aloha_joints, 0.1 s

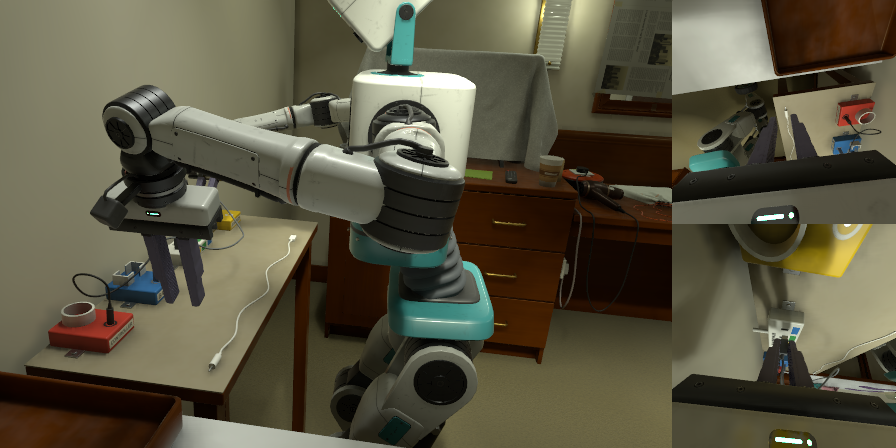R joints 76 49 -90 68 -48 66 -84, 550 -198 78, 2 71 -71, -100 2 0, 15. L joints 85 95 -76 110 -69 95 -74, 332 414 187, -1 -30 -95, 100 -3 0, 26. Torso joints 335. Base. Camera 62 1032 527, 10 -94 -34, -99 -12 5
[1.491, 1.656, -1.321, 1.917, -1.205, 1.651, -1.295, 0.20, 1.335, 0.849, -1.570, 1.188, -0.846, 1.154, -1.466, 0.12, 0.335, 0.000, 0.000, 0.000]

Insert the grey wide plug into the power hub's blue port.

[1.491, 1.656, -1.321, 1.917, -1.205, 1.650, -1.295, 0.20, 1.325, 0.841, -1.569, 1.173, -0.845, 1.151, -1.477, 0.00, 0.335, 0.000, 0.000, 0.000]
